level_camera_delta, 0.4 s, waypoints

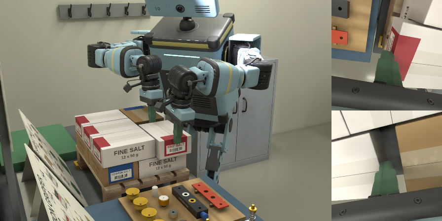R -53 466 1286, 4 99 -12, -43 13 89, 0. L 33 465 1114, -8 99 10, -43 -12 89, 0. Base. Camera 1453, 0 31 95, 100 1 0

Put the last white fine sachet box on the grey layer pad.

R502500496497500499500 L495501506503501502501 B500500500
